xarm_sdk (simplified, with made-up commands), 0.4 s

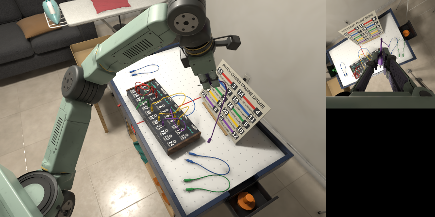R 734 -165 1265, 40 -14 -91, -72 -67 -21, 11. Base. Camera 331 -340 1660, 47 41 -78, 66 -75 0
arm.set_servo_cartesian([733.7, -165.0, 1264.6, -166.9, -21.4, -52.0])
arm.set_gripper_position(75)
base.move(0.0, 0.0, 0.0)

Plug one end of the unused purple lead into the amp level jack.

arm.set_servo_cartesian([734.4, -164.0, 1264.0, -167.0, -21.5, -51.9])
arm.set_gripper_position(54)
base.move(-14.2, -22.2, -0.1)
